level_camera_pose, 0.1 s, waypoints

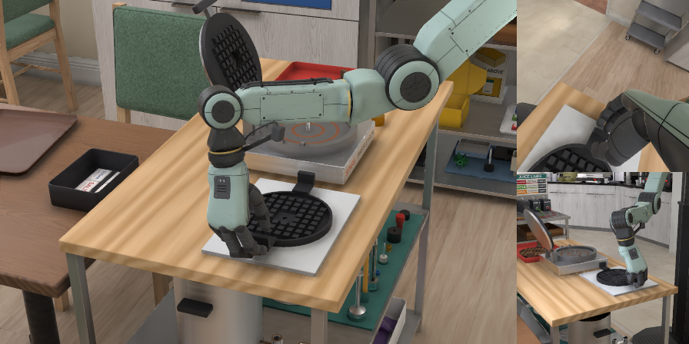R -20 873 1349, 38 85 37, -33 49 -81, 30, tips 20 31 149, 30 81 150, 8 81 149, -13 49 80. Base. Camera 1785, -1 48 88, 100 3 0
R495718587538585537467549419030t500500500i500500500m500500500r500500500 B500500500

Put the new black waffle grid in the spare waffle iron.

R495720587537586536466549419030t500500499
